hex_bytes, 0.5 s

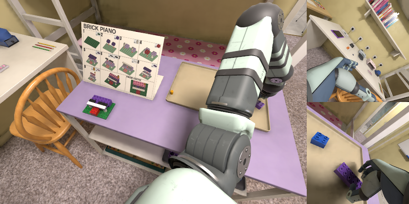R 502 553 432, -1 100 0, 81 1 59, 23, tips 13 14 90, 14 64 91, 5 37 62, -8 34 56. L -507 332 38, -16 -9 98, 94 -31 12, 81, tips 13 10 103, 18 -89 104, 3 -89 105, -11 -90 102. Base. Head -47 53. Camera 589, 0 80 60, 100 0 0

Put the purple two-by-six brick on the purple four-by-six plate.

81A82C8D68027FC7C7B4D800800800800800800800800800800800800800801800800800800000800800800800800800800800800800800800800800800800800
